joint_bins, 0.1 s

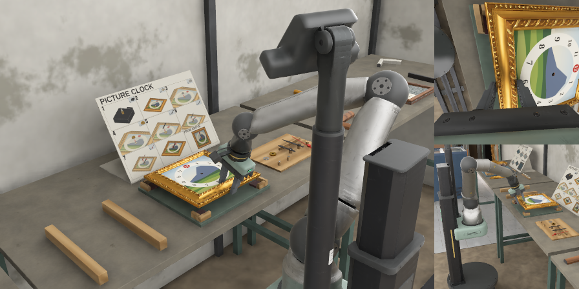R joints 106 37 111 136 -51 48 127, 399 -79 65, 34 -1 -94, 94 -2 34, 39. Torso joints 338. Base. Camera -457 782 764, 65 -63 -42, -70 -71 -3

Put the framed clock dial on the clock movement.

127 128 125 128 127 126 128 67 128 128 128 128
